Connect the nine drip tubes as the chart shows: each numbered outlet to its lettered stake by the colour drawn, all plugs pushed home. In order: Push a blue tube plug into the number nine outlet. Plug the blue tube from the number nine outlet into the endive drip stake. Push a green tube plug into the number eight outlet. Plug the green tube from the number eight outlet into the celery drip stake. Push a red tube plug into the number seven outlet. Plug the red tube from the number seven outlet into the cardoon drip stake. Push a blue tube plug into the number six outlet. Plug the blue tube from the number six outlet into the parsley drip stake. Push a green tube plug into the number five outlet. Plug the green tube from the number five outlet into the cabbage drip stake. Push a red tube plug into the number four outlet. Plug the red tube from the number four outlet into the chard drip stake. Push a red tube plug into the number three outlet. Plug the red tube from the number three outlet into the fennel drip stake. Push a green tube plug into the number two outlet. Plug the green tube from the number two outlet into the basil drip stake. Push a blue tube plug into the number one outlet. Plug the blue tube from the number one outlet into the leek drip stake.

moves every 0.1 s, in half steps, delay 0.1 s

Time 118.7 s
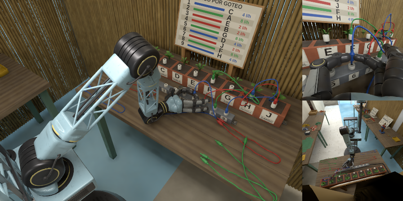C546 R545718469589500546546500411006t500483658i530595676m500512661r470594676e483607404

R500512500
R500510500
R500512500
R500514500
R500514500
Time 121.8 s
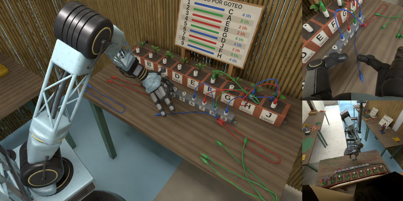C546 R514706458570571494486504401023t500476658i530624657m500522660r470625657e454573386

R489494487500506556500
R494502490500506556500e552516444
R497508492500504556500
R501512494501502555500
R503516495501502550500
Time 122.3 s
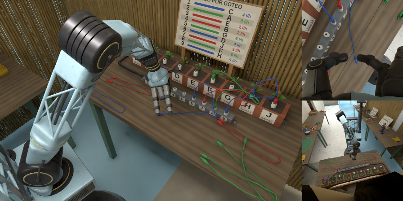C546 R510706455529595490481496402023t500476658i530624657m500522660r470624657e461573372

R503518495500500543500
R504522497499500536500
R503522499499500524500
R501522498500500513500
R500514500
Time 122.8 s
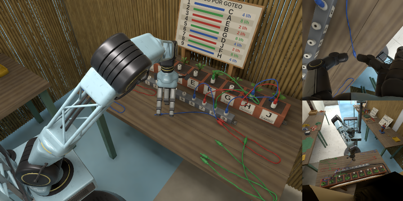C546 R510711454500599490483490402023t500476658i530624657m500522660r470624657e478585365

hold
hold
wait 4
R495508497499496502500
R487518495499490502500
R477532492500484500500
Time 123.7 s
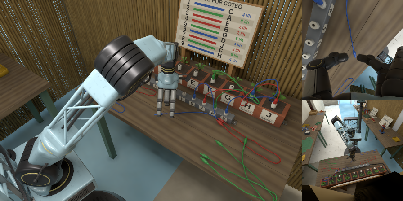C546 R510713454498599490484490402023t500476658i530624657m500522660r470624657e480587365

R468544492500478500500
R463552489500474500500
R463556489500474500500
R465554489500476500500
R472552492500480500500
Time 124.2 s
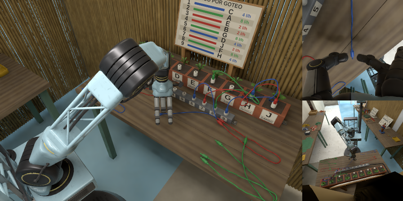C546 R501726451500599489506489401023t500476658i530624657m500522660r470624657e483591367

R485548494500488500500
R494540499
R498528499
R500518500
hold
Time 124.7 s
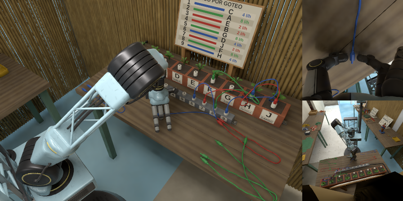C546 R498736451501599489513489402023t500476658i530624657m500522660r470624657e486594369

hold
hold
Rt500503501m500496500
Rt500504501m500495500
Rm500495500
R499504497t500504501m500495500
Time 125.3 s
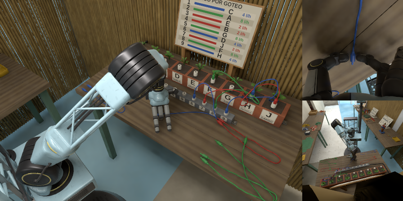C546 R498736451501599490513490401015t500480658i530624657m500517660r470624657e486594369

Rt500503500m500495500
Rm500495500
Rt500500499m500497498
Rt500503497i500496503m500491494r500496503
Rt500507496i500493506m500485491r500493506
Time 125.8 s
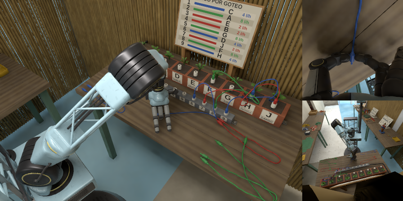C546 R498736451501599490513490401010t500481657i530624657m500514660r470624657e486594369

Rt500508496i500493506m500485491r500493506
Rt500510496i500492506m500485492r500492506
Ri500492506r500492506
Ri500492506r500492506
Ri500492505m500486493r500492505
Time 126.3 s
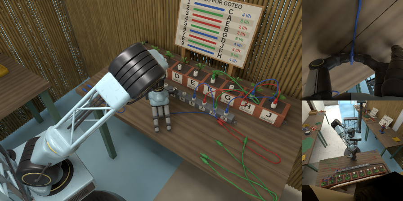C546 R498737451501599490513490401006t500483656i530613666m500512658r470613666e486595369

Ri500492505r500492505
R503494499499500497500i500493504r500493504
R505478498499500493500i500492504r500492504
R517454498499500484500
R533430497500500470500i500494503r500494503
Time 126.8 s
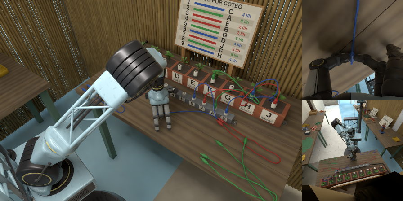C546 R499734450504599489513489402006t500483657i530602673m500512659r470602673e485593369

R548416498501500460500i500494503r500494503
R561406500503500452500
R570402501505502448500
R576402502506502449500
R579404505507502452500
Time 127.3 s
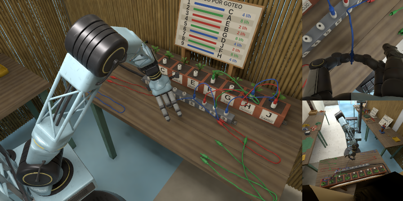C546 R514711450541591491508487401006t500483657i530595676m500512659r470595676e464575371

R579404508508502455500
R580406511510502455500
R581406513509502457500e470484502
R583408519511502458500
R582410525511500458500
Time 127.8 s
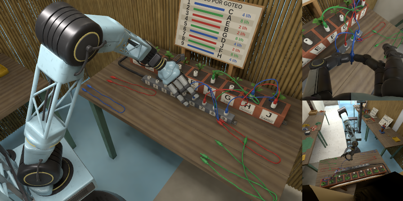C546 R536686453571570496502492400006t500483657i530595676m500512659r470595676e450567371

R579412535512498456500
R576414544511496454500
R568426556511492454500
R553442566509488453500
R532462576508482455500e545534535
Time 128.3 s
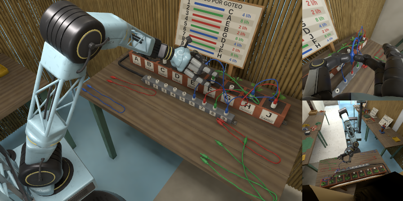C546 R557663465593536506506501400006t500483657i530595676m500512659r470595676e452569377

R510486584506476458500
R489508589506470463500
R467530598507462465500
R451550598506462471500
R440562593506464480500
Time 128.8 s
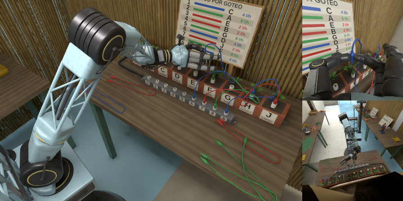C546 R554664487595508529529500404006t500483657i530595676m500512659r470595676e462577385

R434570587504472488500
R430576581503484495500e540562562
R433580576501492498500
R437578569
R445572557
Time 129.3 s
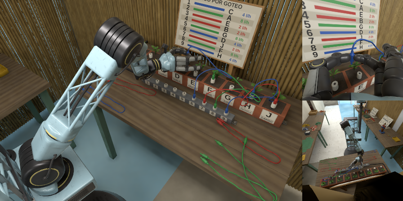C546 R538682508590501544544500410006t500483657i530595676m500512659r470595676e472592400

R458564546
R474552532
R486538518
R495522509
hold
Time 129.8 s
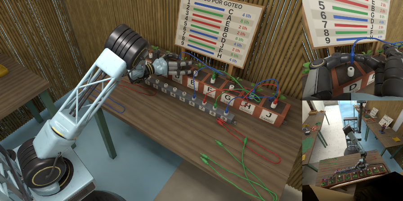C546 R530696517590501544544500410006t500483657i530595676m500512659r470595676e475605414

R500502500
hold
hold
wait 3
R500502500501500498500t500514492i500501499m500479487r500501499
R501506498t500516490m500476484
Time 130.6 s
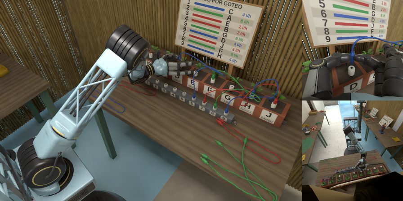C546 R530696518589501545545500411006t500483657i530595676m500512659r470595676e475606415

R501512498t500517490i500500499m500474483r500500499
R501512498t500517490
R500512500i500499500r500499500
R500510500m500473482
R498510499
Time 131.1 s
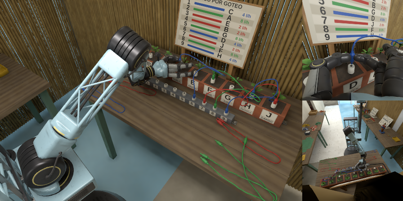C546 R530699518589500545545500411006t500484657i530594676m500512660r470595676e476608416

R500512500
R500512500
R500512500
R501512498
R503514499
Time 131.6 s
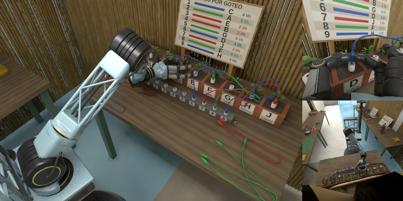C546 R530701518589500545545500411005t500484657i530594676m500512660r470594676e477610417

R503516499
R501516498
R501520498
R503520499
R502516501
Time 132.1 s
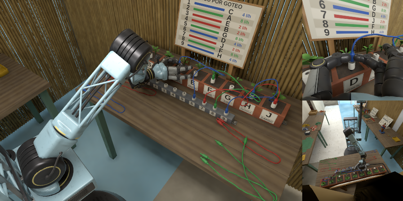C546 R530704518589500545545500411005t500483657i530594676m500512660r470594676e478612418

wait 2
R503510499500500500500t500509495m500485492
R500506500t500501500m500499500
Rt500499500m500501500
hold
R498500499t500498500
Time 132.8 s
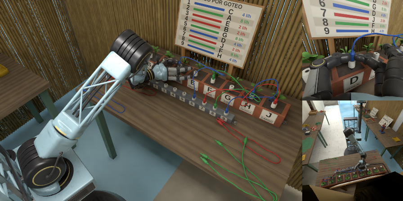C546 R529705517589500545545500411008t500482657i530594676m500514661r470594676e478612418

R489494494i500502499m500501500r500502499
R479488489499502502500t500495500i500506498m500505500r500506498
R471484482499504506500t500493500i500517491m500509500r500517491
R475478466496510516500t500495500i500518490m500507499r500518490
R484478449495516527500i500516490r500516490
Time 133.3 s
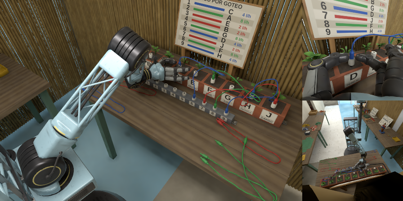C546 R524702513591505542542501409021t500477657i530608669m500520660r470608669e475606415

R501480433498526535500i500513491m500501500r500513491
R517486425501532541500i500511492r500511492
R529490423505538541500i500508493r500508493e504460437
R537492420509540539500i500505496r500505496
R546498420513542536500
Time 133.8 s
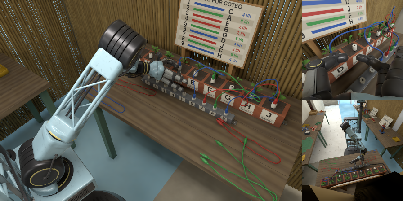C546 R528699494592534517513514402023t500476657i530623658m500521660r470623658e474594400

R551498420515544532500
R554500420515544533500
R558500420515544531500
R561502419516546529500e526500446
R562504417516546529500e529506445
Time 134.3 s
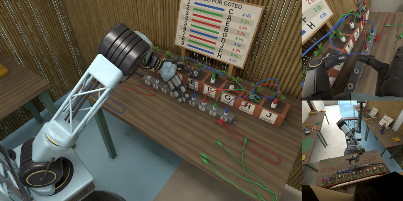C546 R541699475583556492474525407022t500476657i530625657m500521660r470625657e477591389

R564506416517544527500e530510443
R566506417518544525500
R568508418518544525500
R567510420520544526500
R568510418521544525500
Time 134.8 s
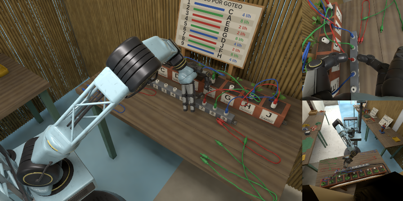C546 R558702451557578473430528434022t500476657i530625657m500521660r470625657e486595372

R568512418522546523500e539532444
R569514421520546522500e539538444
R568514423521544520500e538540445
R564514425524544519500
R563516427524544519500
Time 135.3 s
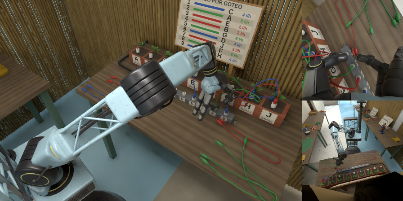C546 R575705430529592473406521473022t500476657i530624657m500521660r470625657e495604358

R562518429524546519500
R558520433523546517500
R554520436523546517500
R552522439523544517500
R549526445524542515500
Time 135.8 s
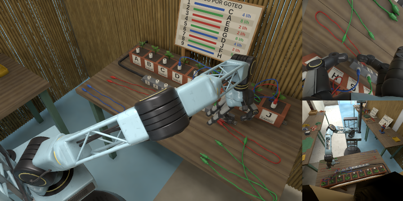C546 R588710415506599485401508513022t500476657i530625657m500521660r470625657e502614348

R545528449524540515500
R536526458520534513500
R527526469517528511500
R516526482511520508500
R508522489506512505500
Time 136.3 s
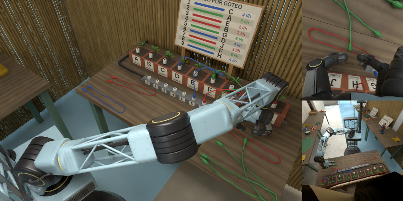C546 R597718404491600504411491545022t500476657i530624657m500521660r470625657e508628338

R503516495
R500504500
hold
hold
hold
hold
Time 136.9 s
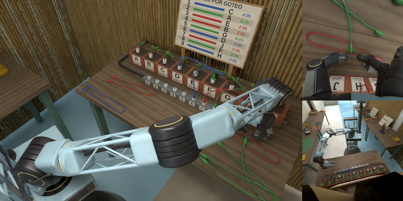C546 R598720403491599505412489546022t500476657i530624657m500521660r470625657e509630338

hold
R499512502
R500528504500498500500
R501548507500496500500
R500560509500496500500
R499560506501496498500
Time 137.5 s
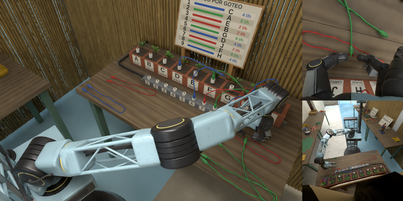C546 R598727404490599505411489545022t500476657i530624657m500521660r470625657e510632338

R499548502
R500534500
R500520500
R500510500
hold
